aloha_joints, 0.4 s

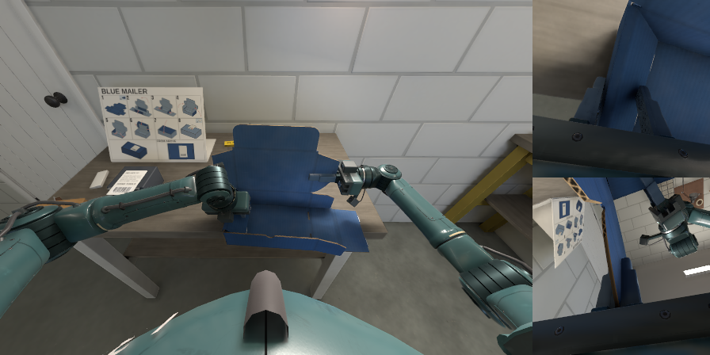R joints 35 36 -32 72 135 -74 96, 515 -136 982, 5 100 -1, -100 5 8, 2. L joints 59 35 -75 114 46 -88 73, 446 92 893, 36 -6 -93, -4 -100 5, 39. Torso joints 417. Base. Head 0 43. Camera 108 1 1351, 73 0 -68, 0 -100 0
[1.028, 0.603, -1.316, 1.997, 0.808, -1.528, 1.271, 0.35, 0.613, 0.623, -0.566, 1.260, 2.349, -1.283, 1.675, 0.02, 0.417, 0.000, 0.000, 0.000, -0.001, 0.750]

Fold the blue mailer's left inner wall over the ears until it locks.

[1.005, 0.575, -1.363, 1.897, 0.650, -1.438, 1.249, 0.28, 0.607, 0.609, -0.588, 1.216, 2.327, -1.304, 1.658, 0.00, 0.416, 0.000, 0.000, 0.000, 0.000, 0.750]
